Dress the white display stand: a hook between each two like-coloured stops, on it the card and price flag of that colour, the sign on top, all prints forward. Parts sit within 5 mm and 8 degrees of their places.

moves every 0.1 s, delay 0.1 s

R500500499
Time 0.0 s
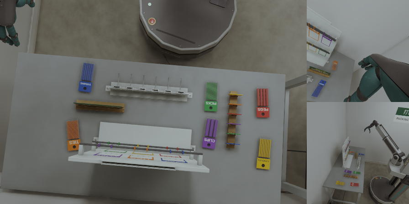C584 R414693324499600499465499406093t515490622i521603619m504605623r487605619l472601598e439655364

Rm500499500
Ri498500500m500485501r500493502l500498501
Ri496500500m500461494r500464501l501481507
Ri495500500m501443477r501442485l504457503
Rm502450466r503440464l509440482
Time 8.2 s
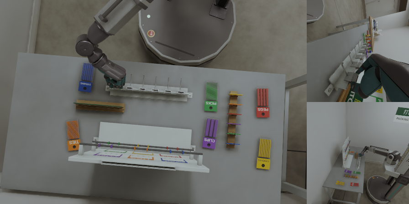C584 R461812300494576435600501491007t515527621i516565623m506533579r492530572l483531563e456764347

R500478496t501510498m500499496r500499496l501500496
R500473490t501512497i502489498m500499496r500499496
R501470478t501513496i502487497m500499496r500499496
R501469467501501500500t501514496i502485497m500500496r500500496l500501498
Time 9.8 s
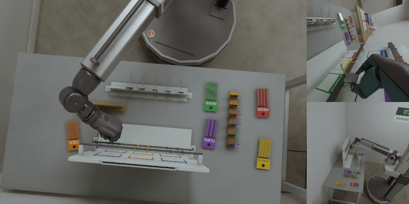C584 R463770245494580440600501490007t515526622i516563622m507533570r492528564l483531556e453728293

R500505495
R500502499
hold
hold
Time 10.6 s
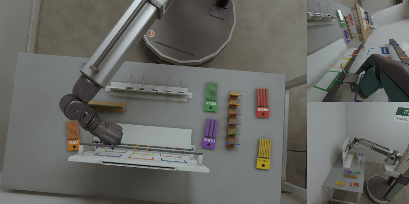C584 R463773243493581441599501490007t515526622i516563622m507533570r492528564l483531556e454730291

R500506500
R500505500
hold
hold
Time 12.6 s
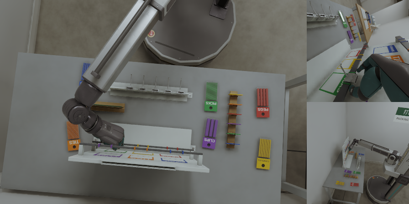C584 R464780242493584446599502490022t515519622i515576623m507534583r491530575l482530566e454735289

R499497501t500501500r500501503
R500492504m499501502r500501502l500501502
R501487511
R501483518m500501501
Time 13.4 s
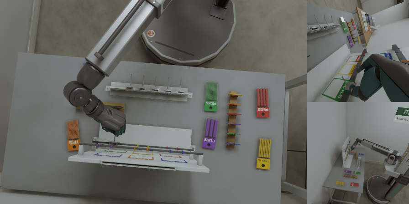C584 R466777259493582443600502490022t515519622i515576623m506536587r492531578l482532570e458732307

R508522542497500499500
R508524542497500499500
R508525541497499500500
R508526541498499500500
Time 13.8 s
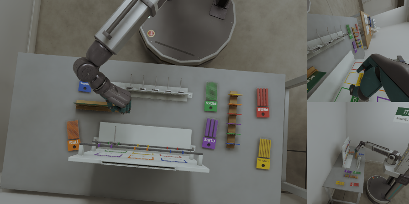C584 R470787278493579439600501491022t515519622i515576623m506536587r492531578l482532570e462742326

R508527540498499500500
R508528539498500500500
R507529534498500500500
R505529526498500500500
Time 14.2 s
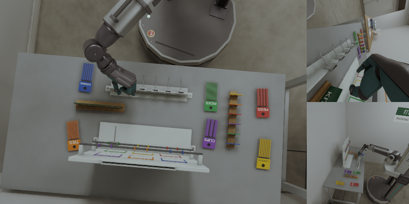C584 R474799295493576435600501491022t515519622i515576623m506536587r492531578l482532570e467753343

R503525517
R501518507
R500511501
hold
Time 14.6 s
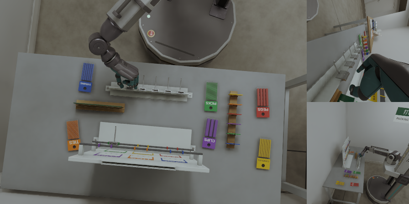C584 R475808299493575434600501491022t515519622i515576623m506536587r492531578l482532570e468760348

R500500500
hold
hold
R500504499
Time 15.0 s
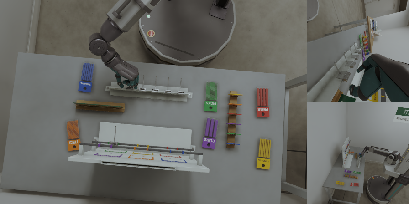C584 R475808300493575435600501491022t515519622i515576623m506536587r492531578l482532570e468760348

R501509499
R501512499
R501513499500499500500i500498500
R500512499t500503500i501489499
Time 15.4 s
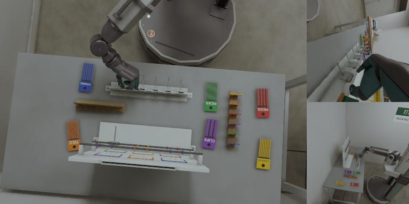C584 R475812299494575435600501492021t515519622i515575623m506536587r492531578l482532570e468764347

R499510500t500504500i501489499
R499507500t500504500
Rt500504500i500498500
Rt500504500
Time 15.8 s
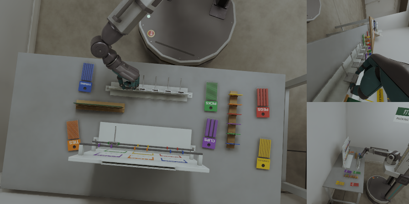C584 R475815299494575435600501492012t515523622i516565622m506536587r492531578l482532570e468767347

Rt500504500i500499500
Rt500502500i500497500
Rt500504499
Rt501509497i501491498m500499497r500499497l501500498
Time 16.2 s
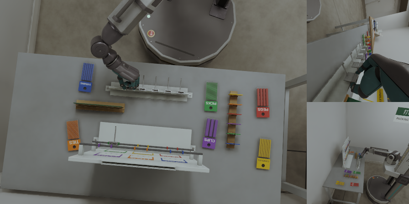C584 R475815299494575435600501492010t515525622i515565623m506536587r492531578l482532570e468767347

R500497499t502515496i502486497m500498496r500499496l502499496
R500492499t501515496i502485497m500498496r500499496
R500486500m500498496r500499496l502499496
R500483500t501515495i502485496m500498496r500499496l501500496
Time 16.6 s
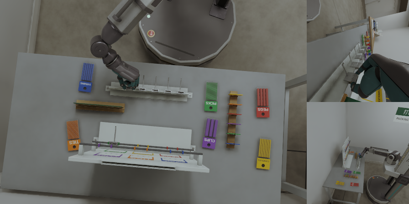C584 R475813299494575435600501492007t515526622i516563622m507534583r492530575l483531566e468765347

R500479496i502487497m500499496r500499496l501499496
R502474491t502516495m500499496r500499496l501500496
R505471482501500499500i502485496m500499496r500499496l501500496
R508469470m500499496r500499496
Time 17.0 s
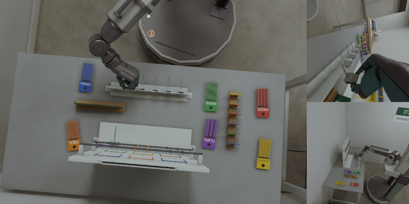C584 R476802297494576435600501492007t515527622i516563622m507533577r492529570l484530561e469757346

R510469462501500500500m500499496r500499496l500500498
R511470460
R511471459501500500500m500500497r500500497l500501499
R512472458
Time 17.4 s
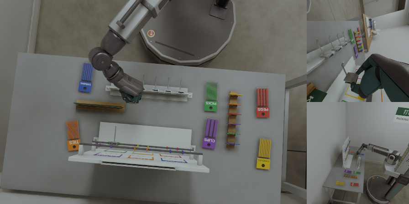C584 R482787278494578437600501492006t515527622i516563622m507532573r492528566l483531557e472743328

R512474457500501499500
R512475457500501499500m500501498r500501498
R512475457501500500500
R511476457501500500500
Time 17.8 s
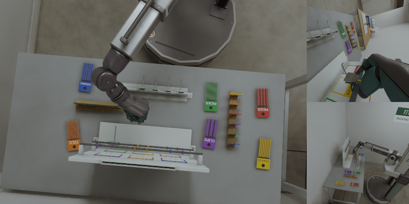C584 R487776259494579439600501491007t515527622i516563622m507533571r492529565l483531557e476733310

R510481458
R509487459501500499500
R506496469
R502504482500500500500
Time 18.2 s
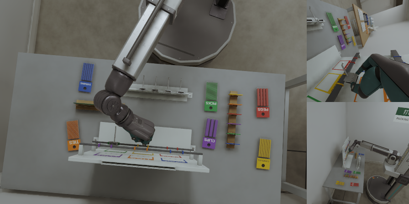C584 R491770242495580440600500491007t515527622i516563622m507533570r492529565l483531557e478728293

R500506492
R499503498
hold
hold
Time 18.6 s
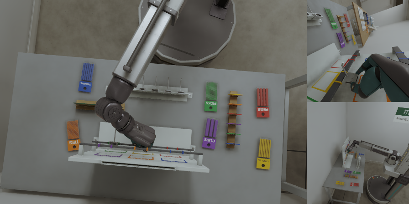C584 R491771240495580440600500491007t515527622i516563622m507533570r492529565l483531557e478729291

hold
hold
R499503500
R498505499499499500500
R498506499
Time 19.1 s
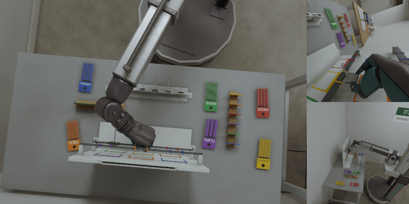C584 R491772240495580440600500491007t515527622i516563622m507533570r492529565l483531557e478730291

R499507500
R500506500
R500504500
hold
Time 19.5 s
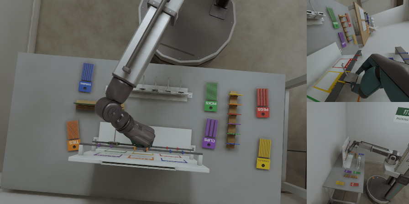C584 R491775240495579439600500492007t515527622i516563622m507533570r492529565l483531557e478733292

R499500500
hold
hold
R500504500
R500508500t501512497i502489498
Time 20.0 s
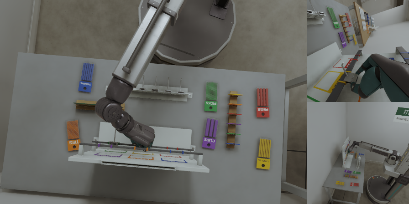C584 R491776240495579439600500492007t515527622i516563622m507533570r492529565l483531557e478733292

R499510500t500504499i500496499
R499509500t500499500i500499500r500500501
R500506500i500501500r500500501
R500502500500500501500t500500499r500500499
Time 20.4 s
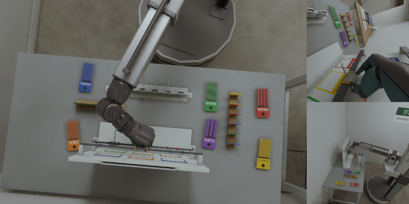C584 R491780240495579439600500492009t515524622i515564623m507533570r492529566l483531557e478737292

Rt500500499i500501500r500500499
Rt500498500i500503500
Rt501494500i500509500m500500504r500500503l500499503
Ri500511500m500501506l499500504
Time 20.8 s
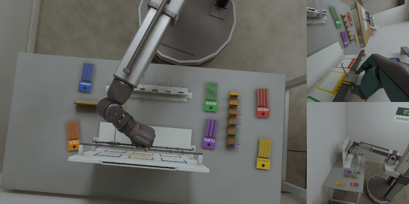C584 R491780240494579439600501492014t515522622i515568623m507533571r492529566l483531557e478736292

Rt500497500i499510499m500502511r499502509l499500509
Ri500503499m500502507l500500505
Rm500503505r499501506l500501507
Ri500499500m500501503r500501504l500501506
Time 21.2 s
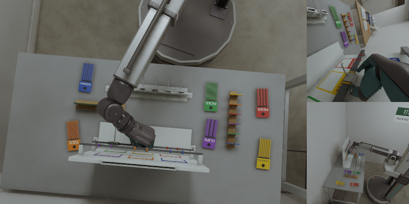C584 R491780240494579439600501492022t515519622i515576623m507535581r492530575l482531565e478736292

R499499500m499501503r500501503l500501502
R499495502l500501502
R500490506m500501502l500501502
R500486514m500500502
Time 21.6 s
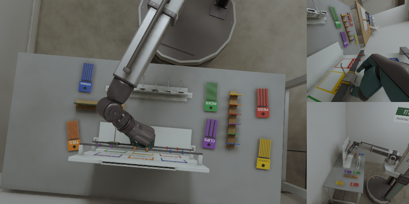C584 R491777241494579439600501492022t515519622i515576623m506536584r492531578l482532569e478734293

R500485521
R500494530499500499500m500500501
R499507538m500500501
R497516542499501500500m500500501
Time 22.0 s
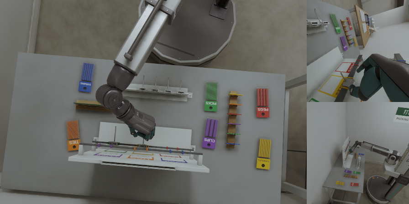C584 R491775252495579438600500492022t515519622i515576623m506536586r492532578l482532570e479732301

R497521543499501500500
R497524543499500500500
R497524542
R497525541499500500500
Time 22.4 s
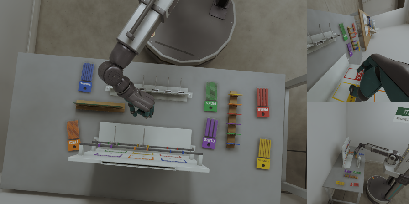C584 R490784271494577437600500491022t515519622i515576623m506536587r492532578l482532570e479739320

R497527540499500500500
R497528540
R497528538500500500500
R498529532499500500500
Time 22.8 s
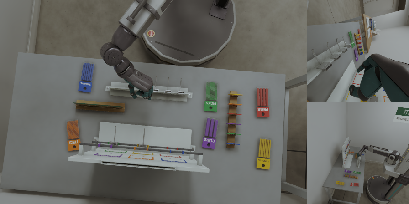C584 R489797291494576435600500491022t515519622i515576623m506536587r492532578l482532570e480752342

R499528523
R499522513
R499515505
R499508501
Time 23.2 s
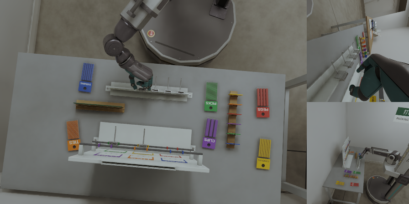C584 R489807298494575434600500491022t515519622i515576623m506536587r492532578l482532570e480760348

hold
hold
hold
R500505499
R500510498
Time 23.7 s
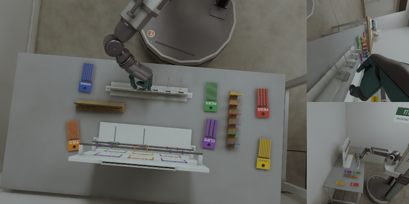C584 R489809298494575435600500491022t515519622i515576623m506536587r492532578l482532570e480761348

R500513498
R500514499t500501501i500493500
R499512499t500504500i500490499
R499508500t500505500i500491499
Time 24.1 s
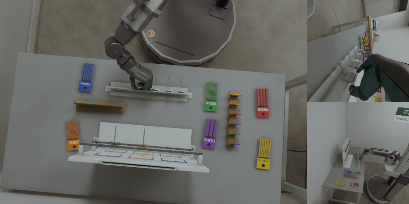C584 R489814298494575435600500491020t515519622i515572623m506536587r492532578l482532570e480764347

R500505500t500505500i500494500
Rt500504500i500499500
Rt500504500i500499500
Rt500505500i500497500
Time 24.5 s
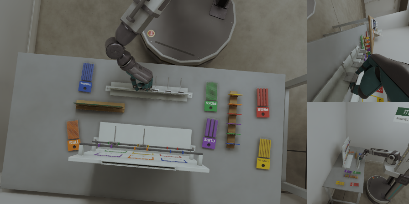C584 R489815298494575435600500491011t515525622i515566623m506536587r492532578l482532570e480766347

Rt500499500i500499500
Rt501505498i501495499m500500499r500499499
R499499499t501511497i501489498m500498496r500499496l501499497
R499494499t501516495i502485496l501499496
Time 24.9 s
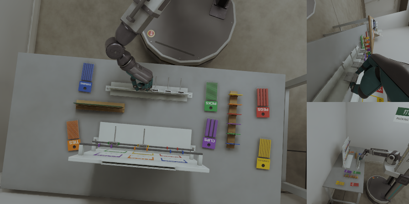C584 R489815298494575435600500491010t515526622i515564622m506536586r492531578l482532570e480766347

R499489500m500498496r500499496l502499496
R500485500t501516495i502485496m500498496r500499496l502499496
R500481498m500499496r500499496l501499496
R503475493m500499496r500499496l501499496
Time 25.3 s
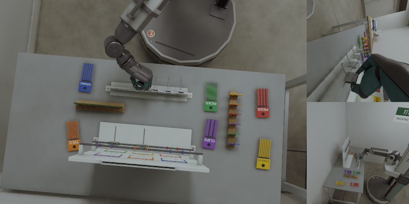C584 R489809298494575435600500491007t515527622i516564622m506533580r492530573l484531563e480761347

R507470486501500500500t502515496m501499496r500499496l501499496
R513469474m501499496r500499496
R518469464501500500500m500499496r500499496l500500498
R521470460m500499496r500499496
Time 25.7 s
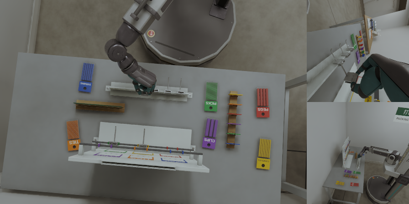C584 R494795287494577436600501491006t515527622i516564622m507532575r492528569l484530559e485749338

R521472460501500500500
R521473459m500500497r500500497l500501499
R521473458500500499500
R521475458500500499500
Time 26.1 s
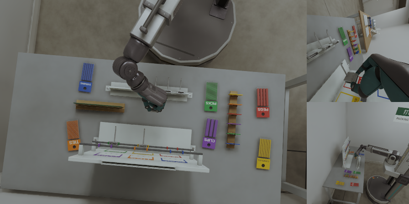C584 R504783269494578438600501491006t515527622i516564622m507532572r492528566l483531557e492739321

R521476458m500500498r500500497
R521476457501501499500
R521478457
R518484458501500500500
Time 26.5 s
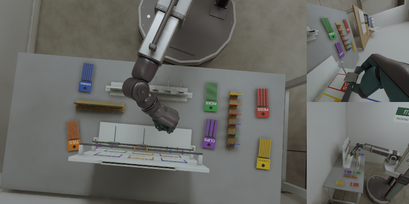C584 R514772251494579439600500490006t515527622i516564622m507532570r492528564l483531557e499730304

R514490461501500500500
R509499472
R503505485
R500505495
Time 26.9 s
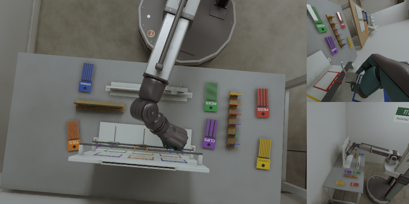C584 R518771238494580440600501490006t515527622i516564622m507532570r492528564l483531557e502728291

R499502499
hold
hold
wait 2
R498500501
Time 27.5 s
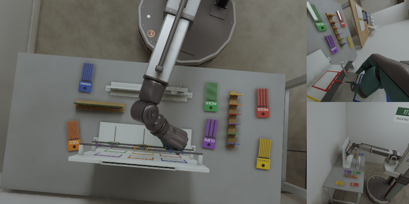C584 R518771238494580440600500490006t515527622i516564622m507532570r492528564l483531557e502729291

hold
hold
hold
R499502499501500500500
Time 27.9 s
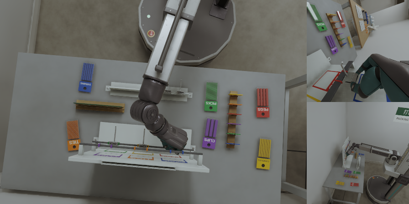C584 R518771238494580440600500490006t515527622i516564622m507532570r492528564l483531557e502729291

R499505499502500501500
R500506499
R500506500
R499505500
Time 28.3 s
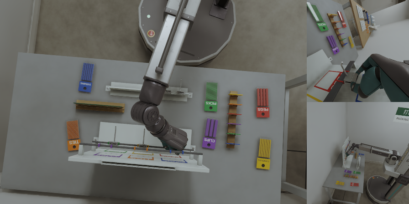C584 R518774238493581441600502490006t515527622i516564622m507532570r492528564l483531557e502731290

R499504500
R499502500
hold
hold
R499504499501501500500
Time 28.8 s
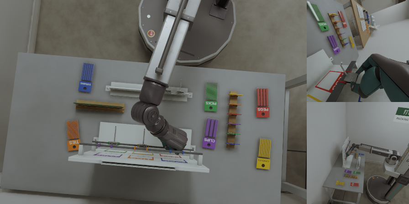C584 R518775238493581441600501490006t515527622i516564622m507532570r492528564l483531557e502732290

R499509499502501500500t501512497i502489498r500501499
R500510499503500500500t500504499i500496499r500500499
R500509499t500499500i500500499r500499500l500499500
R499506499i500501500r500499500l500500499
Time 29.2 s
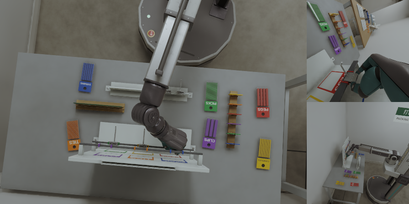C584 R518779237493582444599502490007t515527622i515565623m507532570r492528565l483531557e502734289

R499502500t500499500l500501500
Rt500499500l500501500
Rt500497500i500502500r500501500
Rt500494500i500508500m500500504r500500503l500499504
